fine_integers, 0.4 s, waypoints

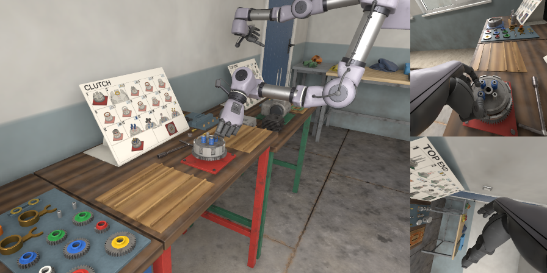R 643 -365 338, -59 -67 -45, 68 -71 16, 96, tips 15 -12 123, 26 105 124, 5 106 125, -16 106 122, -40 102 103. L 433 466 94, 38 11 -92, 48 -87 9, 12, tips 15 -27 109, 23 -66 110, 5 -43 74, -11 -40 65, -27 -38 59. Base. Camera -18 1261 492, 49 -78 -40, -84 -54 2
64260,-36475,33831,21784,7517,-12374,9600,1503,-1207,12306,2592,10544,12443,500,10635,12532,-1610,10619,12174,-3972,10202,10318,43289,46620,9392,-29612,-7914,-6304,1249,1539,-2710,10869,2257,-6569,11019,500,-4348,7351,-1129,-3979,6536,-2713,-3795,5868,0,0,0

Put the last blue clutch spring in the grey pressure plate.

64261,-36473,33833,21784,7517,-12374,9600,1499,-1201,12307,2592,10539,12445,500,10631,12533,-1610,10615,12175,-3972,10200,10320,43297,46559,12239,-29612,-7915,-6304,1383,1540,-2613,10869,2192,-6582,11013,500,-4351,7427,-1148,-3979,6565,-2738,-3783,5939,8,2,-1
